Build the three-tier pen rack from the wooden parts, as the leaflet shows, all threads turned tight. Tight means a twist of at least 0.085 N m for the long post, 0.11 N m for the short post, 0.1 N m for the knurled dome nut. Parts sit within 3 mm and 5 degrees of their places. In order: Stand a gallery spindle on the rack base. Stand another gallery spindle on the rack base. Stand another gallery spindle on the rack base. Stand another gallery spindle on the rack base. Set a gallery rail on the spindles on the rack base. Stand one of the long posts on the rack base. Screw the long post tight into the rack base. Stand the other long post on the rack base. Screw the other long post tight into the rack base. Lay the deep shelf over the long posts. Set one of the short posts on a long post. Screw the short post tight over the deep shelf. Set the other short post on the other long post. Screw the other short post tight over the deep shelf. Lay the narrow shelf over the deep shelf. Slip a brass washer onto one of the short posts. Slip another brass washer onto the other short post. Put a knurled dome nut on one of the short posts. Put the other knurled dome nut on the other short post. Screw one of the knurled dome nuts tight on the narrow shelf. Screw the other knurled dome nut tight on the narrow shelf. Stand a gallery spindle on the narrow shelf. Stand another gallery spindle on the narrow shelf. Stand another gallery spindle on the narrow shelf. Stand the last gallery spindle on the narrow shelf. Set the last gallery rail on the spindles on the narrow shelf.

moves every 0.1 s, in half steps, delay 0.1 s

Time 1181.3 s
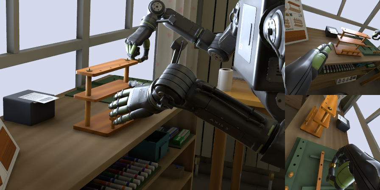C515 R498580678500600501432501427005t518532607i518560608m506545564r490542558l478542552e577564687 L514576513535557574592493462030t556396574i527356597m504346602r482355598l460377585e586575446

R482454404497504500500
R482456404500504500500
R484460403500506500500
R484462403499506501500
R484468400499504501500
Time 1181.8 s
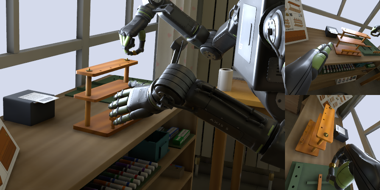C515 R493569652500600501429501430005t518532607i518560608m506545564r490542558l478542552e568562686 L514576513535557574592493462030t556396574i527356597m504346602r482355598l460377585e586575446

R482472401499504501500
R482476407499504501500
R487482420499504501500
R492502448
R497518475
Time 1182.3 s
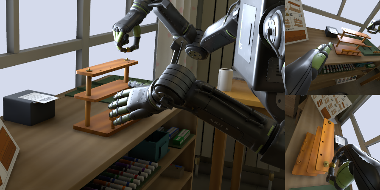C515 R489565630500600500427500432005t518532607i518560608m506545564r490542558l478542552e555563680 L514576513535557574592493462030t556396574i527356597m504346602r482355598l460377585e586575446

R500516492
hold
hold
Ri501495497r499501499
hold
hold
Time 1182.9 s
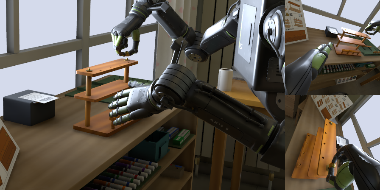C515 R489567629500600500427500432005t518532607i519560608m506545564r490542557l478542552e555564679 L514576513535557574592493462030t556396574i527356597m504346602r482355598l460377585e586575446

R504498501
R504498504
R503498503
hold
hold
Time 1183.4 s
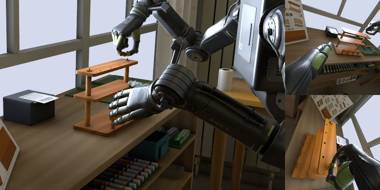C515 R489567629500600500427500432005t518532607i519560608m506545564r490543557l478542552e556564680 L514576513535557574592493462030t556396574i527356597m504346602r482355598l460377585e586575446

R503504500
R501510501
R501508501
R501502501
R501500501
R503502500
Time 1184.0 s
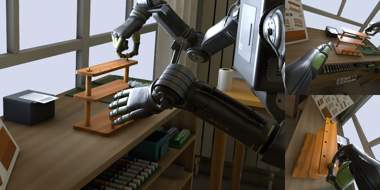C515 R490569630500600500427500432005t518532607i519560608m506545564r490543557l478542552e557565680 L514576513535557574592493462030t556396574i527356597m504346602r482355598l460377585e586575446

R503504500
hold
R501500501
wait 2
Rt500501500i500498499
Rt499500500i500499500
Rt500498500i500502500
Rt500495501i500504500
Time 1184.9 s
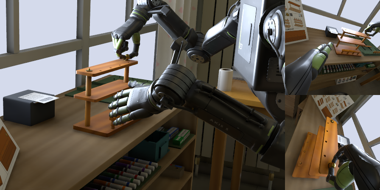C515 R490570630500600500427500432006t518531607i518561608m506545564r490543557l478542552e557565680 L514576513535557574592493462030t556396574i527356597m504346602r482355598l460377585e586575446

Rt500490501i499510500m500499503r500500502l500500502
Rt499492501i498510500m500499505r500498504l501498503
Rt499496499i499506500m500500506r500499504l500499502
Rt499500499m500500506r500501504l501498503
R501496499m500500505r500499505l501498503
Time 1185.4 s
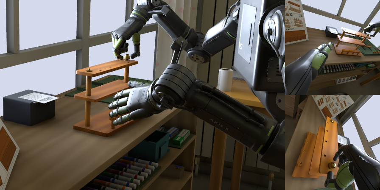C515 R490570630500600500427500432019t517523607i517571608m506544571r490542562l478540556e557565680 L514576513535557574592493462030t556396574i527356597m504346602r482355598l460377585e586575446

R501492499
R501486499m500500502l500500502
R501478501
R501462504t500502499i500498499l500501501
R506444508t500504499i500496499m500500498r500500498l501501499
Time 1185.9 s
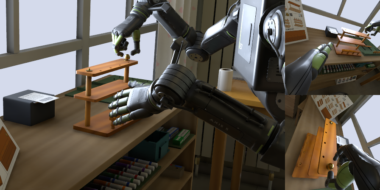C515 R490565630500600500427500432018t517524607i517570608m506544574r490540566l478539559e555563680 L514576513535557574592493462030t556396574i527356597m504346602r482355598l460377585e586575446

R517450531t500501500i500499500m499500500r500500501l501500501
R535478565t500503499i500497499m500500498r500500499l500500499
R536498566t500499501i500501501m500500501r500500501l500500502e555494529
R522500535t500499500m500500501l500500501
Rr500500501
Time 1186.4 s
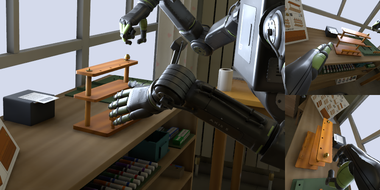C515 R496559641499600500427499432015t517526606i517568608m506544573r490540566l479539559e562559685 L514576514535557574592493462030t556396574i527356597m504346602r482355598l460377585e586575446

R499498499501500499500
hold
hold
R501500501
R500504508499500499500
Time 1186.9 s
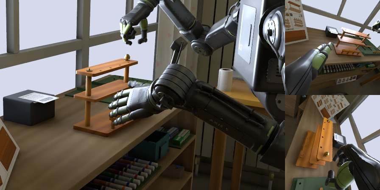C515 R495559641500600500427500432016t517525606i517569608m506544574r490540566l479539559e562559685 L514576513535557574592493462030t556396574i527356597m504346602r482355598l460377585e586575446

R497514523499498496500
R496524541497498494500
R496536561497498494500
R501546579496498493500
R507556596494496492500
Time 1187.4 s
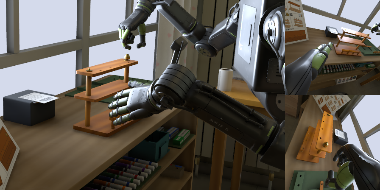C515 R495569657506600497428502430016t517525606i517569608m506544574r490540566l479539559e568560687 L514576513535557574592493462030t556396574i527356597m504346602r482355598l460377585e586575446

R515566610494496494500
R528574620494498494500
R542578628496498496500e551500508
R555576632496498499500e554490511
R569574632499500501500e552486509
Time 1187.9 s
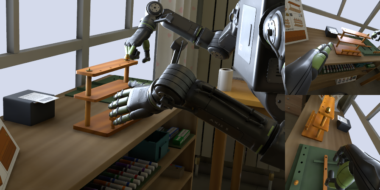C515 R505589690509599491429500429016t517525606i517569608m506544574r490540566l479539559e581561689 L514576513535557574592493462030t556396574i527356597m504346602r482355598l460377585e586575446

R582568631501502504500e551486508
R589560624503502506500e547482509
R592550612506502506500e541478510
R593538600509504506500e537478508
R588528587509504506500e531480505
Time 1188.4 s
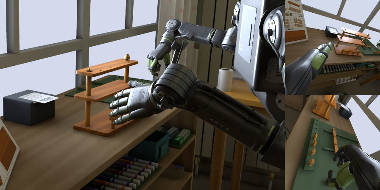C515 R527603719504600493428498431016t517525606i517569608m506544574r490540566l479539559e593556691 L514575514535557574592493462030t556396574i527356597m504346602r482355598l460377585e586575446

R577522570510502504500e523484505
R563514556509500503500e517482503
R547508541509500503500e513484504
R530502524e510490501
R514500508
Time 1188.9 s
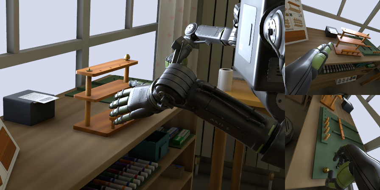C515 R543607734499600499427499432016t517525606i517569608m506544574r490540566l479539559e597553692 L514576513535557574592493462030t556396574i527356597m504346602r482355598l460377585e586575446

R503498500501500499500
hold
hold
hold
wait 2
R496496496
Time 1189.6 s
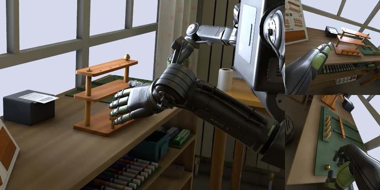C515 R543607734500600500427500432016t517525606i517569608m506544574r490540566l479539559e598552692 L514576514535557574592493462030t556396574i527356597m504346602r482355598l460377585e586575446

hold
hold
R500502497
R500518497
R500534497500502500500
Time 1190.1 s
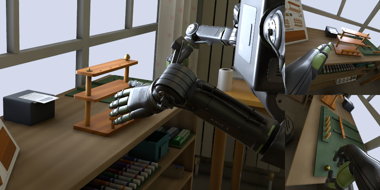C515 R542609733500600500427500432016t517525606i517569608m506544574r490540566l479539559e597553692 L514576513535557574592493462030t556396574i527356597m504346602r482355598l460377585e586575446

R499536499
R499528499
R499516499
hold
R500500497
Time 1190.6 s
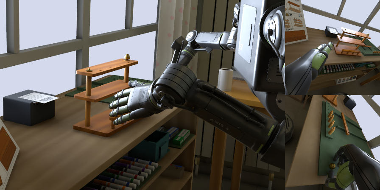C515 R542616733500600500426500432016t517525606i517569608m506544574r490540566l479539559e595556691 L514576513535557574592493462030t556396574i527356597m504346602r482355598l460377585e586575446

Rt500505500i500495500
hold
Rt501504500
Rt501502500i501495500
Ri501495500
Rt500502500i501495500
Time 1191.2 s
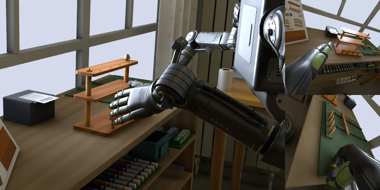C515 R542616733500600500426500432009t518530606i518564608m506544574r490540566l479539559e596556691 L514576513535557574592493462030t556396574i527356597m504346602r482355598l460377585e586575446

Rt500503500i500495500
Rt500503500i500495500
Rt500500499i500499499
Rt500502498i500497498m500500497r500500497l500500498
Rl501500497
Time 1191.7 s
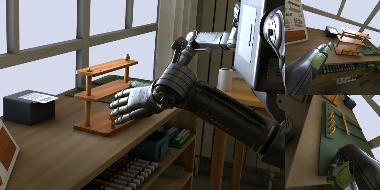C515 R542616733500600500426500432006t518531606i518560608m506544574r490540566l479539559e596556691 L514576513535557574592493462030t556396574i527356597m504346602r482355598l460377585e586575446

Rt501504499i501496499m500500497r500500497e497508497
Rm500500497r500500497l501501497e491520492
Rt500502499m500500497r500500497e487526490
Rt499503499i500495498m500500497l500500498e486524489
R499494499m500500497r500500497l500500498
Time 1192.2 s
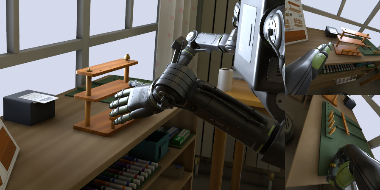C515 R542616733500600500426500433004t518532606i518560608m506544568r490540561l479540555e593560689 L514576513535557574592493462030t556396574i527356597m504346602r482355598l460377585e586575446

R499486499
R499480499i501495498m500500497r500501498l500501498
R499478499
R493472485
R481460465m500501500r500501499
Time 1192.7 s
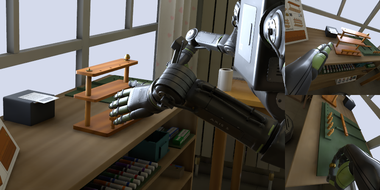C515 R542612733500600500426500433004t518532606i518560608m506544565r490541558l478541553e595560689 L514576514535557574592493462030t556396574i527356597m504346602r482355598l460377585e586575446

R471454441
R461450423
R455452411
R454452410e515518487
R454452410e507510493
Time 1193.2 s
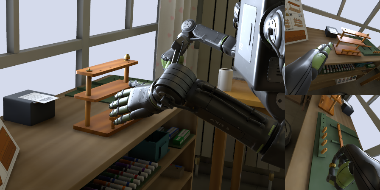C515 R533600715500600500426500433005t518532606i518560608m506545565r490541558l478541552e601566685 L514576513535557574592493462030t556396574i527356597m504346602r482355598l460377585e586575446

R454452410
R453452411
R453452411
R453452411
R454452410
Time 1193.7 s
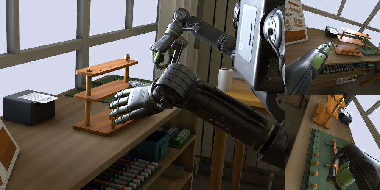C515 R521587691500600500426500432005t518532606i518560608m506545565r490541558l478541552e599567685 L514576513535557574592493462030t556396574i527356597m504346602r482355598l460377585e586575446

R454452410
R454452410
R454452410500500500500
R453452411
R453450411
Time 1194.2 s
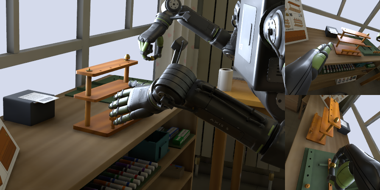C515 R508575667501600501426501432005t518532606i518560608m506545565r490541558l478541552e588558690 L514576513535557574592493462030t556396574i527356597m504346602r482355598l460377585e586575446

R453450411e446432526
R458458423
R467468437
R473474448e460470503
R470476448e442508488
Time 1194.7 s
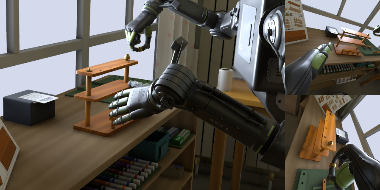C515 R498565646501600501427501432005t518532606i518560608m506545565r490541558l478541552e575543694 L514576513535557574592493462030t556396574i527356597m504346602r482355598l460377585e586575446

R460478430
R453482411
R448488401500500503500
R450496400
R451502401
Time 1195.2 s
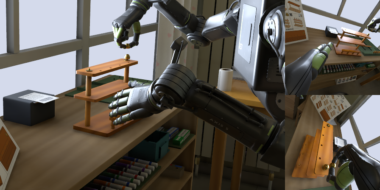C515 R486561625500600500427500432005t518532606i518560608m506545565r490541558l478541552e549553682 L514576513535557574592493462030t556396574i527356597m504346602r482355598l460377585e586575446

R452504403
R452504403
R454504404
R452504406
R452506406
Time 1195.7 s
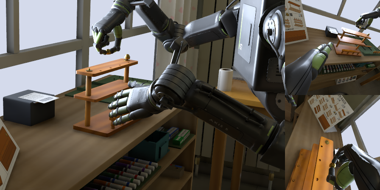C515 R473562598500600500427500432005t518532606i518560608m506545565r490541558l478541552e528555662 L514576513535557574592493462030t556396574i527356597m504346602r482355598l460377585e586575446

R458508414
R464512428
R476518454
R487518476
R497512494
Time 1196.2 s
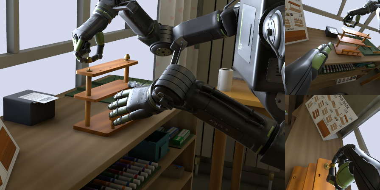C515 R463566579500600500427500432005t518532606i518560608m506545565r490541558l478541552e520556648 L514576513535557574592493462030t556396574i527356597m504346602r482355598l460377585e586575446

hold
hold
R501498501
hold
hold
R504498504
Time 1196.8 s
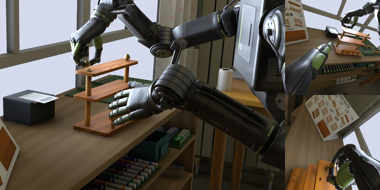C515 R463567579500600500427500432005t518532606i518560608m506545565r490541558l478541552e520556648 L514576513535557574592493462030t556396574i527356597m504346602r482355598l460377585e586575446

R506498506
Rt500502500i501495497r500501500
hold
hold
R506504503
